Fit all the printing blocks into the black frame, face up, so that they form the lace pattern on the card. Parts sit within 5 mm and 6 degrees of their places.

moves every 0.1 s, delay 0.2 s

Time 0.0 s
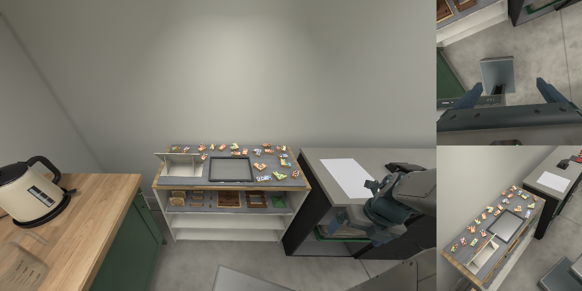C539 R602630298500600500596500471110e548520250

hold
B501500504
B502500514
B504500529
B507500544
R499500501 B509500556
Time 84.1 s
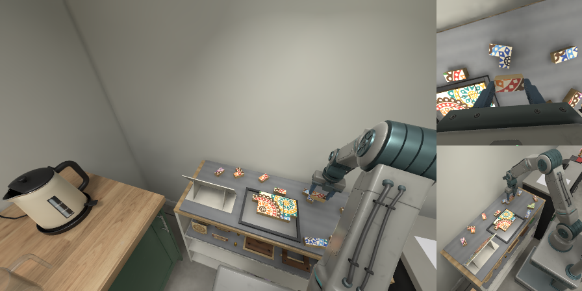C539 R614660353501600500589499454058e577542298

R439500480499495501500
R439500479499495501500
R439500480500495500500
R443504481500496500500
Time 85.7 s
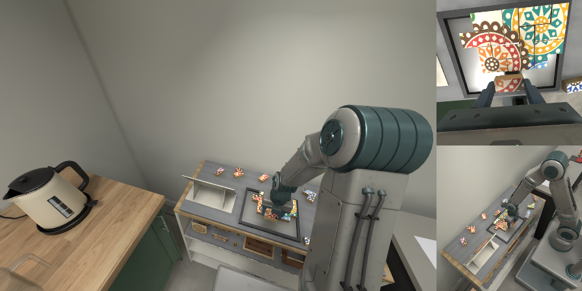C539 R558669336500600500595500467058e553533294

R501508501
R501509502
R501510501
R500509500
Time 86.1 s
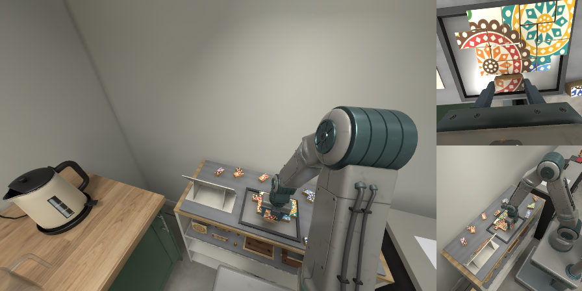C539 R558673337500600500595500467058e553535297

R500507500
R500505500
hold
R500501500
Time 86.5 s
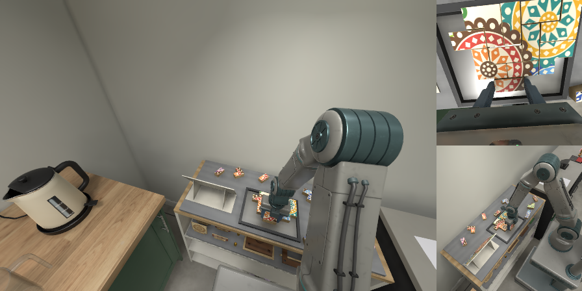C539 R559676337500600500595500467058e554537301

hold
hold
R500500500500500500510
R500500500500500500508
R500498500
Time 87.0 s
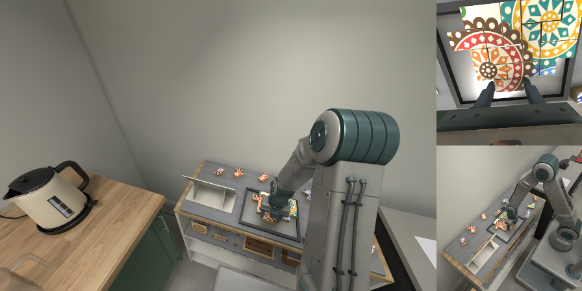C539 R559677337500600500595500467058e554538301

R501487500
R505476502500501500475
R520472509500504500500
R538475517500507500500
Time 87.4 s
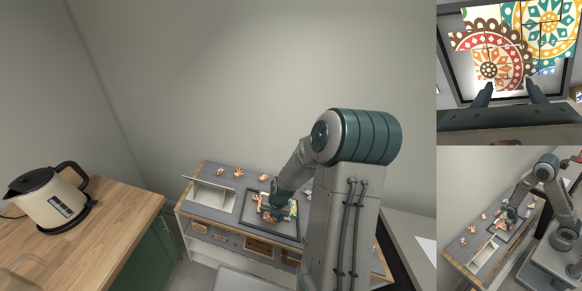C539 R559675337500600500595500467066e553536299

R551485523500509500500
R557494525500510500500
R558500526500511500500
R559501526500511500500
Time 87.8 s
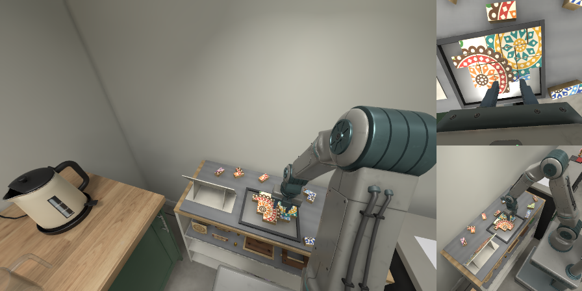C539 R573665343500600500591500459041e558534294

R559500526500511500500
R558500526500511500500
R553503524500510499500
R546507520500508499500
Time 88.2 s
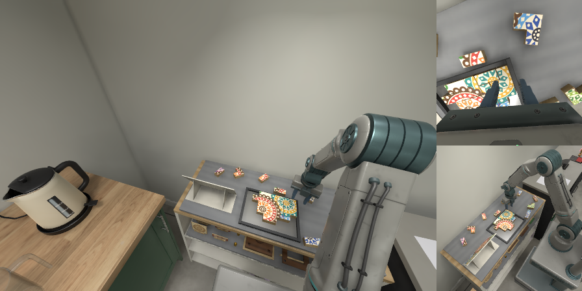C539 R598665354500600500584500445041e570541301

R531511514500505500500
R517514507501503500500
R506509503
R501503501
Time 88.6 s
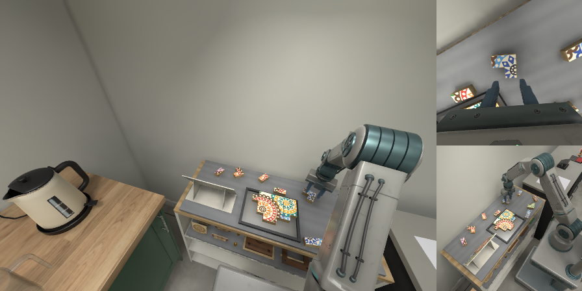C539 R617668362500600499576499436041e579551307

R500500500500500499500
hold
hold
R499509500
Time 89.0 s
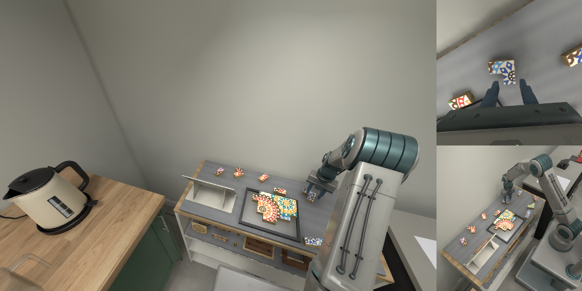C539 R619670362500600500576499435041e581553309

R499518500
R500520500
R500515500
R500508500
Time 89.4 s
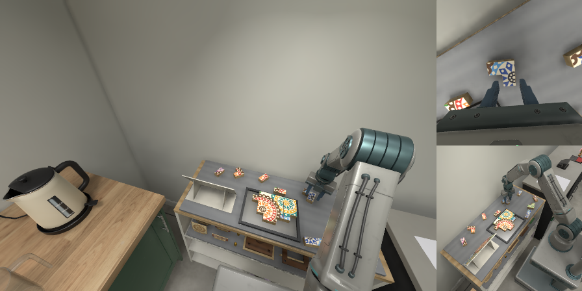C539 R619674362501600500576499435041e581554310

hold
hold
hold
hold
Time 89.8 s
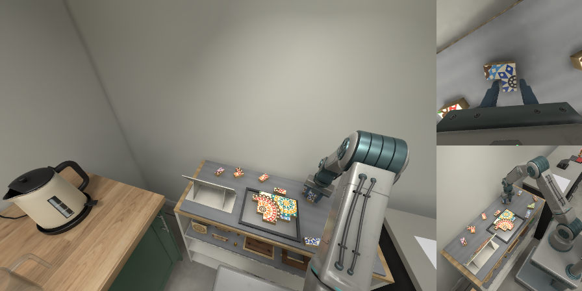C539 R619678362501600500576499435041e582557312

R500500500500500500460
hold
hold
hold
R500498500
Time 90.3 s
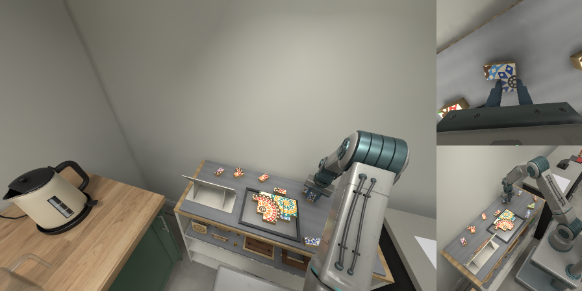C539 R619678362501600500576499435028e582557312

R500487500
R498474498
R490462490500497500500
R479458480500494500500
R466471469500492500500
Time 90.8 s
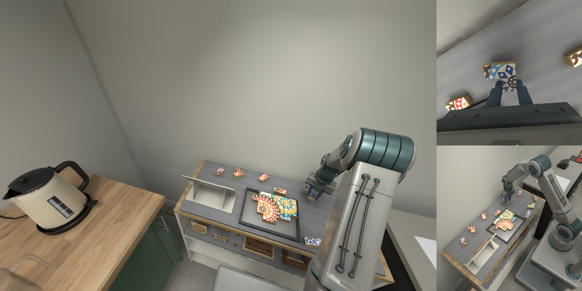C539 R618671362501600500576499435028e581554309

R457488461500490500500
R453498457499488501500
R452500457499488501500
R453500457499488500500
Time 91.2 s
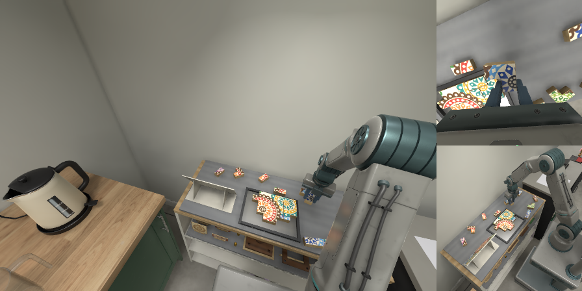C539 R603661348501600500584499445028e572540297

R454501457500488500500
R458506461500489500500
R465513468500491501500
R478517480499494501500
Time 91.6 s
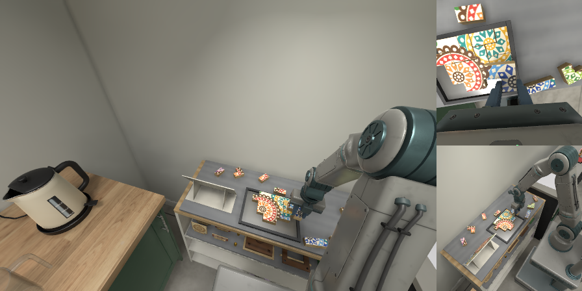C539 R583661330501600500592499461028e562530286

R490518491
R497511497
R499504499
R500500500
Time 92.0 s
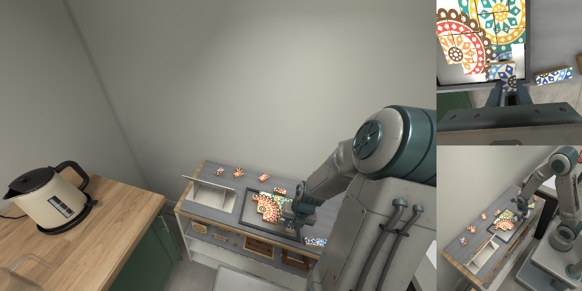C539 R574668323500600500595500468028e560530286

hold
hold
hold
R500503500
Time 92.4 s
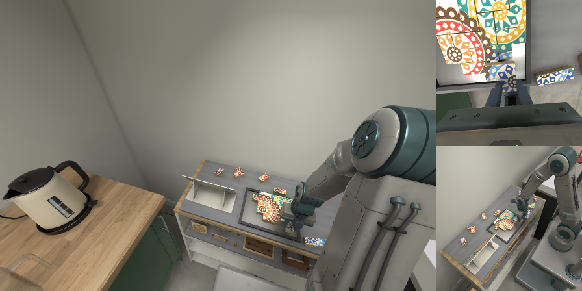C539 R574669323500600500595500468028e560531287

R500507500
R500508500
R500508500
R500507502
R500507503
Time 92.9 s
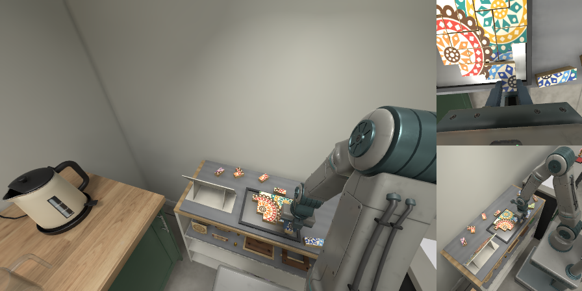C539 R574671323500600500595500468028e561532289

R500506502
R500506501
R500506500
R499506499
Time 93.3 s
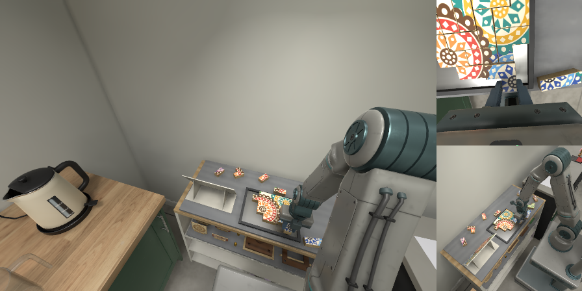C539 R574674324500600500595500468028e562534292

R499506499
R500505500
hold
hold
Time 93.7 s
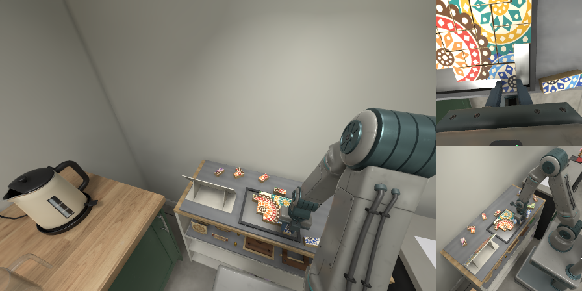C539 R574677324500600500595500468028e563535295

R500500500500499500510
R500500500500499500508
hold
hold
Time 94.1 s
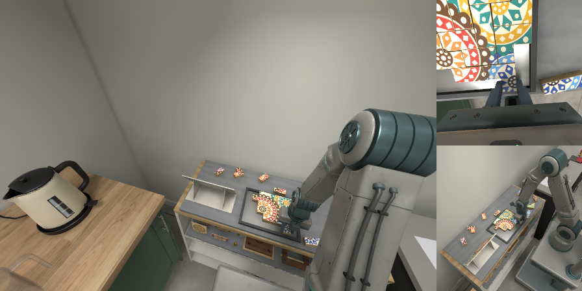C539 R574677324500600500595500468038e563536295

R500498500
R501489500
R504478500500500500535
R518470504
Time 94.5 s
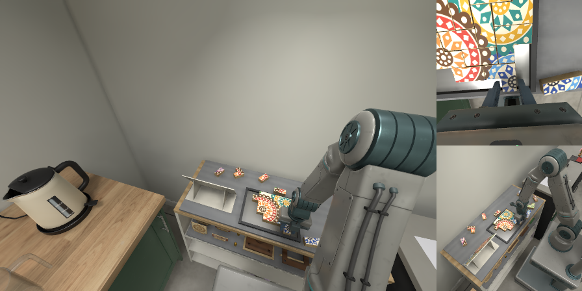C539 R574677324500600500595500469036e563535295

R534470509
R548481513500499500500
R555494515500498500500
R558500516500498500500
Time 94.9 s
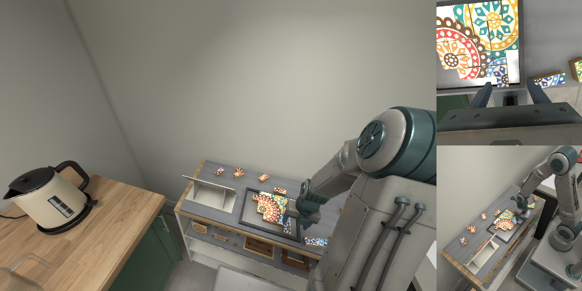C539 R581666326500600500595500469071e563531286

R558500516500498500500
R558500515
R558501515500498499500e533518506
R558500516e533519506
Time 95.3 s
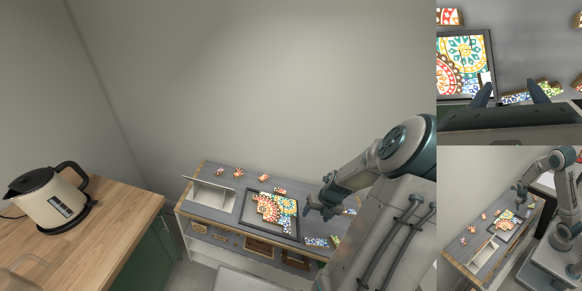C539 R605664332500600500596500471071e575535288

R558500516501499500500e531521507
R558500516501498500500e529524508
R557501515500498499500e529527508
R552504514
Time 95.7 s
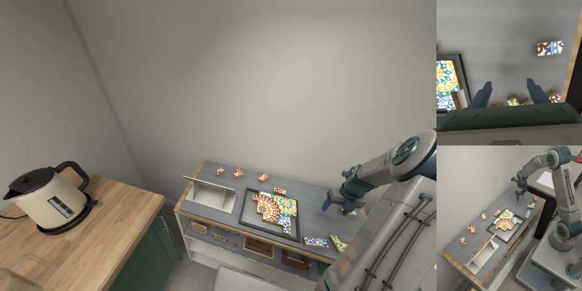C539 R630664338500600500596500473071e589544291

R543509512500499499500
R528513508
R514514504
R505509501
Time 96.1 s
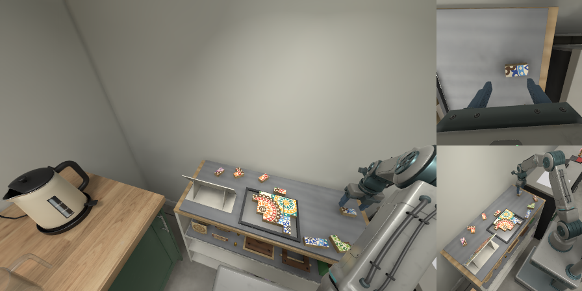C539 R652666343500600499597500476071e601555294

hold
R500500500
hold
R499501500
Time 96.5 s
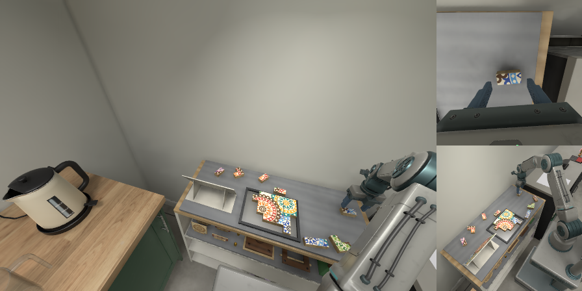C539 R656670344501600499597499476071e604560296

R500508500
R500516500
R500518500
R499515500
R500508500
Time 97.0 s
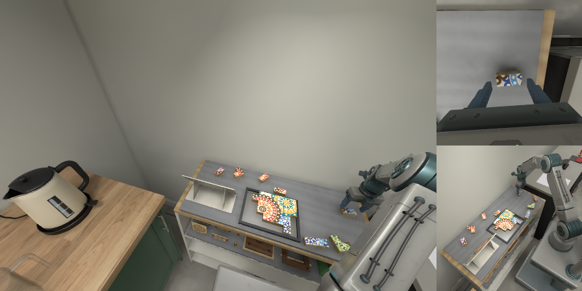C539 R656673344501600499597499476071e604561296

hold
hold
hold
hold
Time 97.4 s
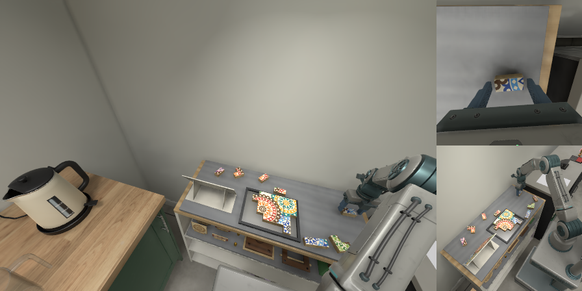C539 R656678344501600499597499476071e605563297

R499500500500500500460
R499500500500500500460
R500500500500500500460
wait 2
R500500500500500500490
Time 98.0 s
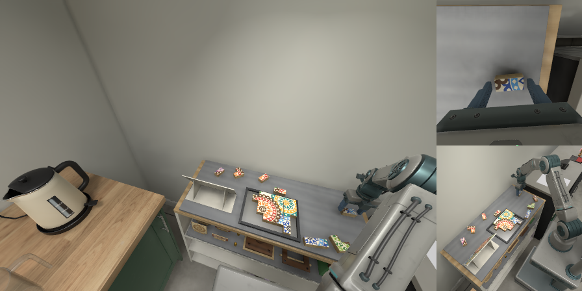C539 R656678344501600499597499476059e605563297

R500498500500500500490
R500488500500500500490
R498474500
R489461498
R476456495
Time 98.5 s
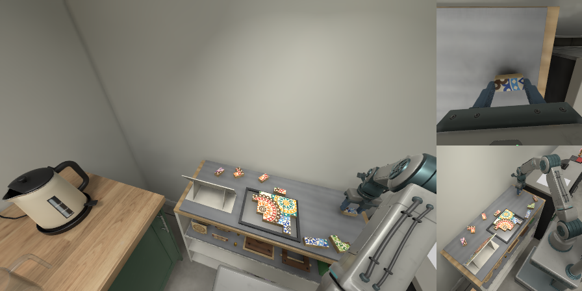C539 R656674344501600499597499476058e605562297

R459467492500501501500
R446484489
R440495488500501500500
R439498487500502500500
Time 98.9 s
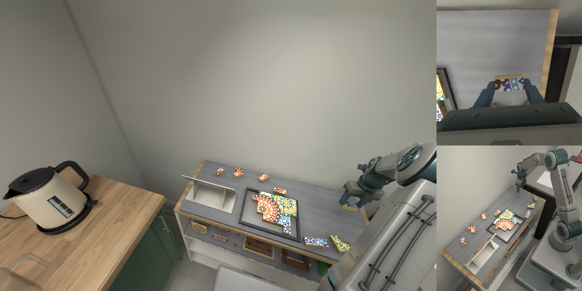C539 R643659342500600500597500475058e596549292

R439500487
R439501487499502501500
R439500488
R439499488500502500500
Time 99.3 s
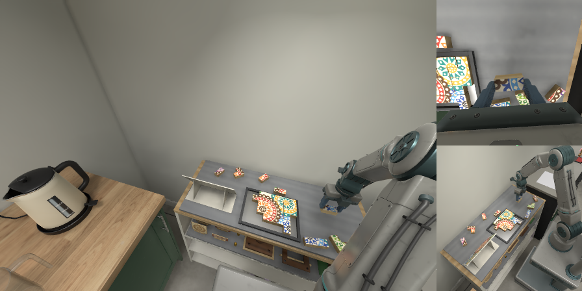C539 R617659337501600500596499473058e581538288

R439500488
R439500488500501501500
R439500488499502501500
R440502488
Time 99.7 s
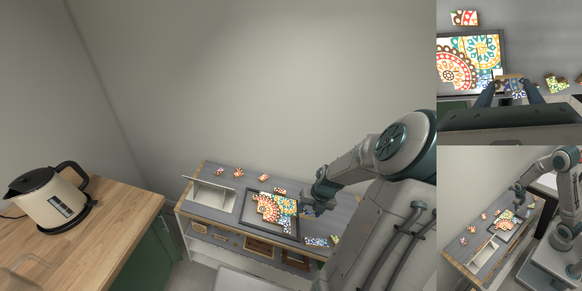C539 R591659332501600500596499471058e568531284

R448510489500501501500
R459517491500501501500
R475521495
R489519498
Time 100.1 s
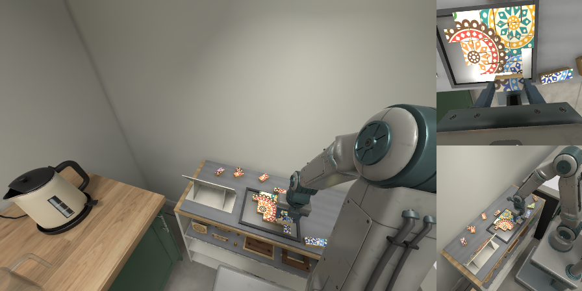C539 R568661328500600500595500468058e557528282

R497511500
hold
R500500500
hold
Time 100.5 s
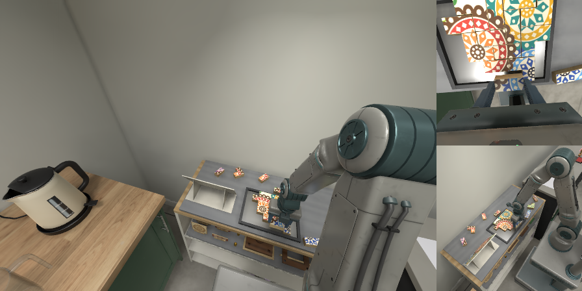C539 R562668327500600500595500468058e556530288

hold
R500503499
R500507499
R500509500
R500508500
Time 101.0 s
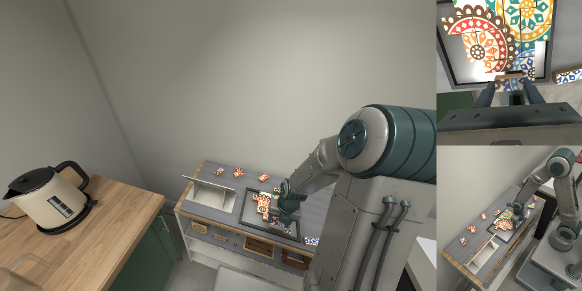C539 R563668327500600500595500468058e556530289

R501507501
R502506502
R502506502
R501506500
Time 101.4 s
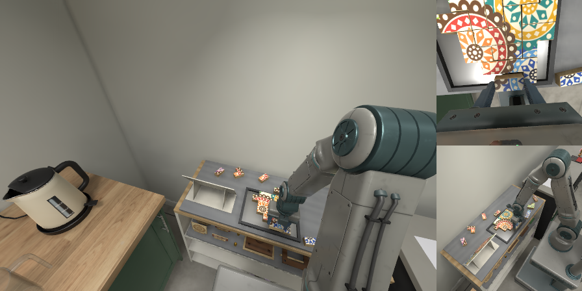C539 R563672327500600500595500468058e557532292

R500506499
R500506499
hold
hold
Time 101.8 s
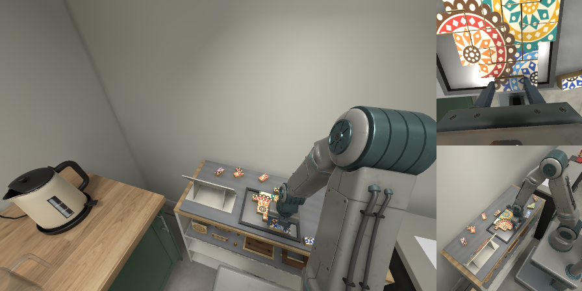C539 R563674327500600500595500468058e557534295

hold
R500500500500500500510
R500500500500500500508
R500498500
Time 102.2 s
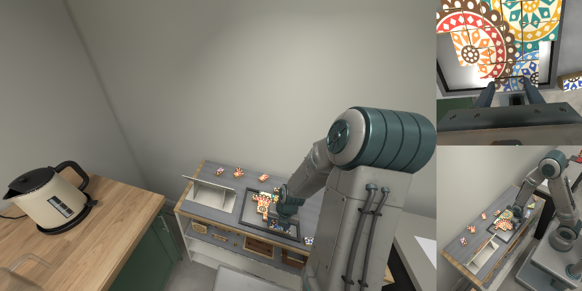C539 R563675327500600500595500468058e558535296

R501487499
R506477498500499500505
R524475492500496499500
R543480487500492500500
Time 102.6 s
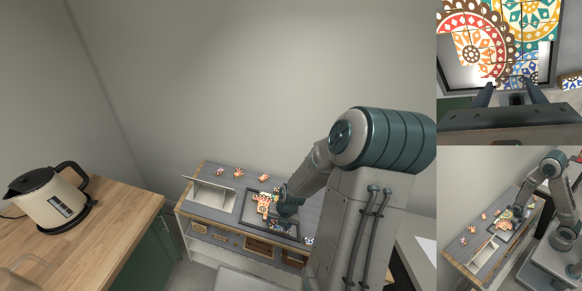C539 R563673327500600500595500468066e557533293

R556489483500490500500
R561496482500489500500
R561500482500489500500
R561501482500489500500
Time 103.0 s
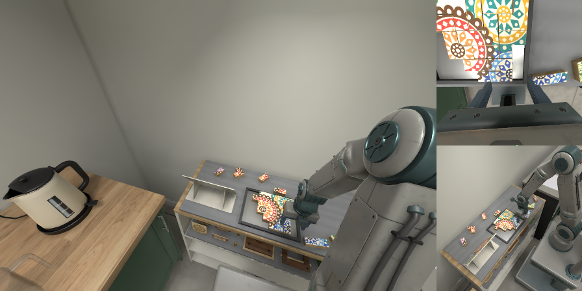C539 R579665322500600500597500477071e563529282

R561500481500489499500
R560500482500489499500
R556503483500489499500
R548507485500491500500
